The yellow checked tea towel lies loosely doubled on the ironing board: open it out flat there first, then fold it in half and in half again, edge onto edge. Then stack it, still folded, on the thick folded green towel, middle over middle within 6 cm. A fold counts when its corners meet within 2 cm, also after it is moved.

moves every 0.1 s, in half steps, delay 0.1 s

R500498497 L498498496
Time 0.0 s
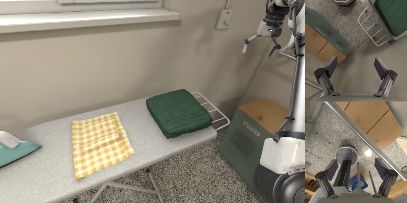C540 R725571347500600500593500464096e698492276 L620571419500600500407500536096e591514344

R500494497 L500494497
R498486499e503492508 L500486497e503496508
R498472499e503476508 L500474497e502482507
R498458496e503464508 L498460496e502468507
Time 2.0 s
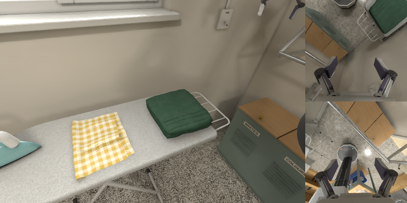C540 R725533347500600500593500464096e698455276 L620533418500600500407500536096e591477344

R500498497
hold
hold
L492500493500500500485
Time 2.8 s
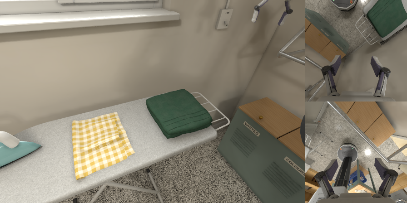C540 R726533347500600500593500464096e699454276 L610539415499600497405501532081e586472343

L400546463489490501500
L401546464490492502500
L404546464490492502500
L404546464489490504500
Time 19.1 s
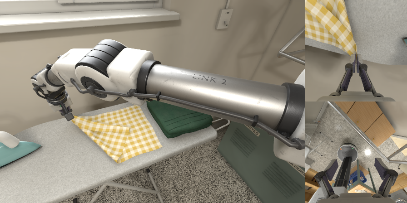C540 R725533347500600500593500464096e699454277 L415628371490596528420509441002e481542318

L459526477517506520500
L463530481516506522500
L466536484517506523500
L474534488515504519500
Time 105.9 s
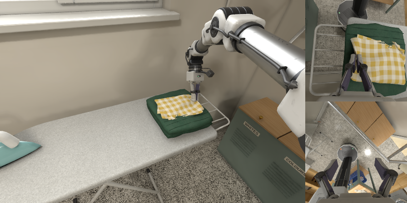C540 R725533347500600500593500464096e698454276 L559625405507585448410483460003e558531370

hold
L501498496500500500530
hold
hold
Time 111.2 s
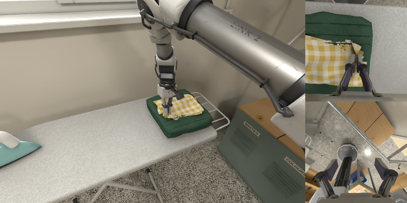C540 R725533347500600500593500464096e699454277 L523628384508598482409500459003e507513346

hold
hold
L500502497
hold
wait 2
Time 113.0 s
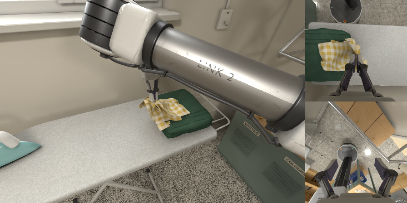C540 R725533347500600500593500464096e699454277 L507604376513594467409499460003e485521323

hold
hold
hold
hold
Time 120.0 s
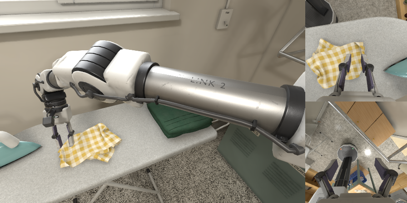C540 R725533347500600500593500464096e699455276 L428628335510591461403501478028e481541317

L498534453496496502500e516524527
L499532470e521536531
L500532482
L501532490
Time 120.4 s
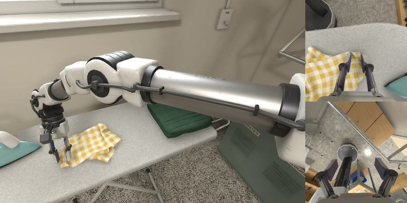C540 R725533347500600500593500464096e699455277 L427635327510591459403500475028e483546321

L502532494
L504520495
hold
L504502495
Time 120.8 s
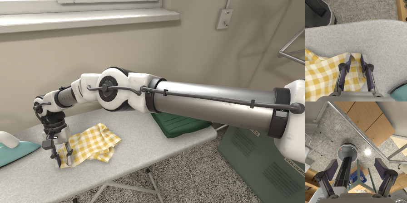C540 R725533347500600500593500464096e699455277 L426641326511590459403500475028e487556323

hold
hold
hold
L504500495500500500490
L504500495500500500490
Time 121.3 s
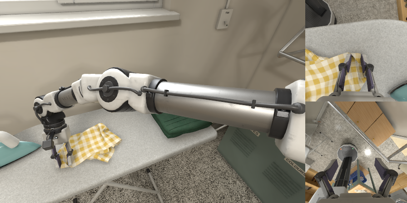C540 R725533347500600500593500464096e699455277 L427641326511591459403500475028e487557323

L501500496500500500490
L501502496502500501491
L501500496500500503492
L501500496499500502495
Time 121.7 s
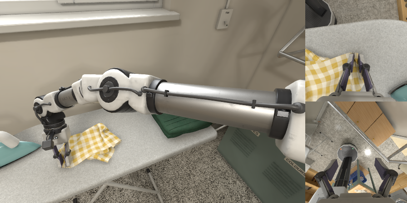C540 R725533347500600500593500464096e699455277 L427641326511591459403501476009e487557323

hold
hold
hold
hold
L503500497502498501490
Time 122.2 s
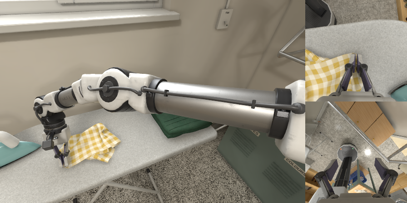C540 R725533347500600500593500464096e699455277 L427641326511590459403500476004e487557323

hold
hold
hold
L506476505498500499500
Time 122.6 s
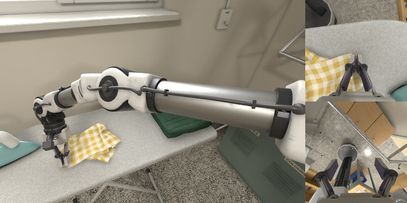C540 R725533347500600500593500464096e699455277 L427641326511591459403500475003e487556323

L512452513496500499500
L523440525494500498500
L535438536491500498500
L544436547491500498500
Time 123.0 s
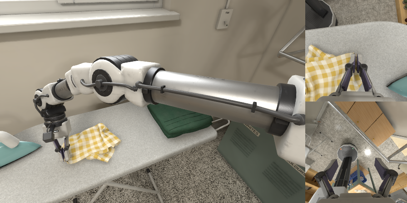C540 R725533347500600500593500464096e699455277 L428634329511590457403501475003e484547323

L551436555490500496500
L556440557491498498500
L564442561491498498500
L571448562494500498500
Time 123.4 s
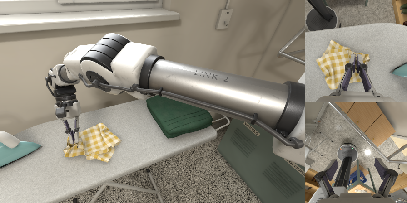C540 R725533347500600500593500464096e699455277 L437623341513587452403501475003e483539321

L574450559493500499500
L560462544
L534478519498500499500
hold
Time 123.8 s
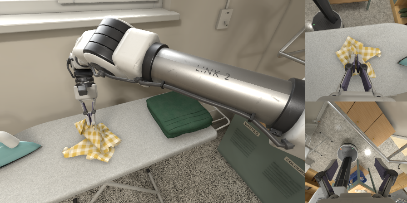C540 R725533347500600500593500464096e699455277 L450614354513584448403499475003e485533325

hold
hold
hold
hold
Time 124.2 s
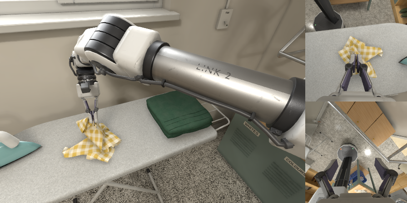C540 R725533347500600500593500464096e699454276 L451613354514584448403500475003e485532325

L507494495
hold
hold
hold
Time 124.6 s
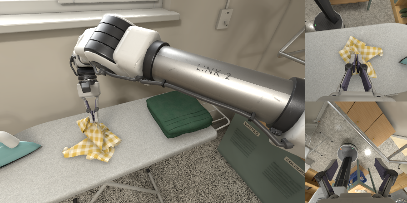C540 R725533347500600500593500464096e699455277 L451613355513584448403500475003e485532325

L542492507
L581490520497498500500
L603488528
L602488526500498500500
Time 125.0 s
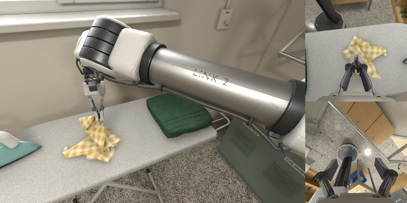C540 R725533347500600500593500464096e699455277 L458613357513584448403500475003e484532322

L603492528504496498500
L600496526506496500500
L595500525507496501500
L594502526510496501500
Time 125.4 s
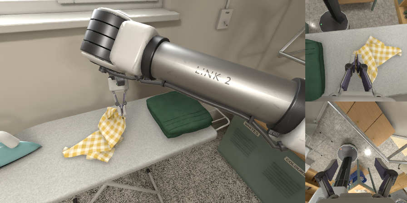C540 R725533347500600500593500464096e699455277 L478612364513585449403499474003e484528323

L591506526510496501500
L588512527510498501500
L590514528510498501500
L590514528510496501500
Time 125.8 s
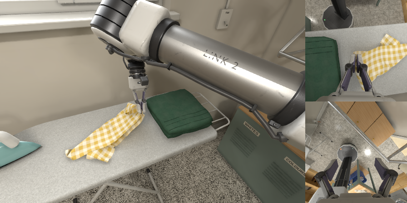C540 R725533347500600500593500464096e699454276 L497614370512588454404499473003e490520330

L588514527508496499500
L584514525508498499500
L578512526508498499500
L574510525507498501500
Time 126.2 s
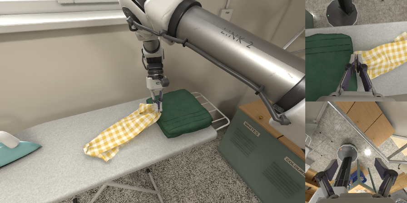C540 R725533347500600500593500464096e699454276 L514617376511590459404499471003e502513342

L574510522507496501500
L574512522507496501500
L572512523507498501500
L572510523506498500500
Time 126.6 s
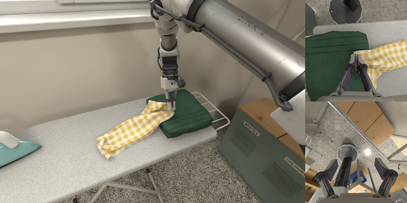C540 R725533347500600500593500464096e699454276 L529619382511592463405499470003e514509351

L571510522506498500500
L571510522506498500500
L571508522506498500500
L570506524506498500500
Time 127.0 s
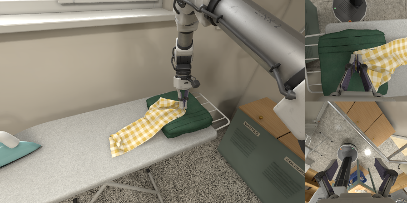C540 R725533347500600500593500464096e699454276 L543622387510593466405499469003e529508358

L568506522507498501500
L568504522507498501500
L568504522506498500500
L564504521506498500500
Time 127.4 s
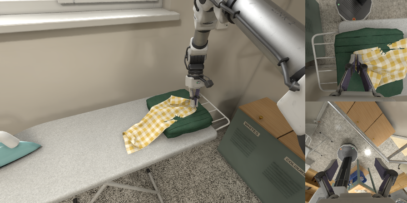C540 R725533347500600500593500464096e698454276 L557623392509595469405499468003e543507363

L542504513
hold
L501498498
hold
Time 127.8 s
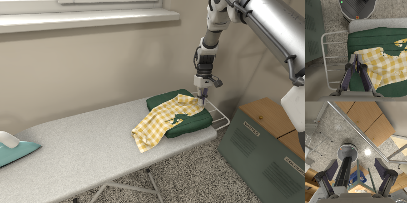C540 R725533347500600500593500464096e698454276 L565624396509595472406499467003e551508365

hold
L503498497
hold
L501500498
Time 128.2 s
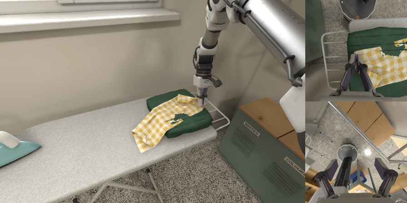C540 R725533347500600500593500464096e698454276 L565624396510595472406500467003e551508365

L498500499
hold
hold
hold
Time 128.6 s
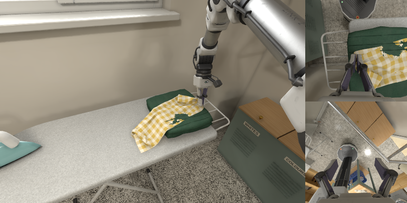C540 R725533347500600500593500464096e698454276 L565624396510595472406500467003e551508365

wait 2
L500506497500500500531
hold
L504474498498498499500
L501438498496498499500
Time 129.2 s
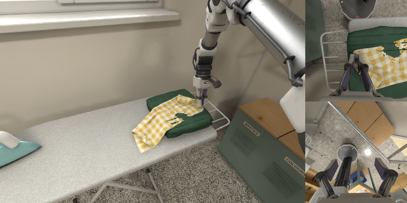C540 R725533347500600500593500464096e698454276 L565625396510595471406500467015e551509365

L468434494494498498500
L429452484493498496500
L402472478493496496500
L395482477493496499500
